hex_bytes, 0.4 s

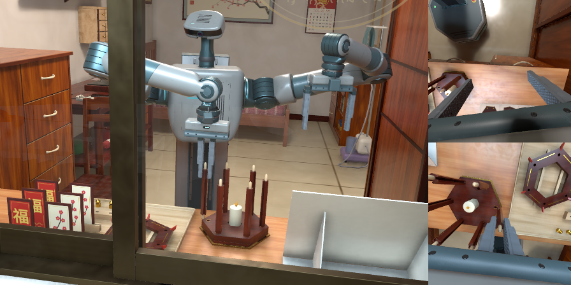R -7 467 1254, -1 100 1, -99 -1 14, 17. L 376 334 1377, 0 100 0, 100 0 5, 128. Base. Camera 655, 1 28 96, 100 -4 0

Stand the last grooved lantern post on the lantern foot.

7FD7D5838800800800FFF8067F87FA800800800000800800800
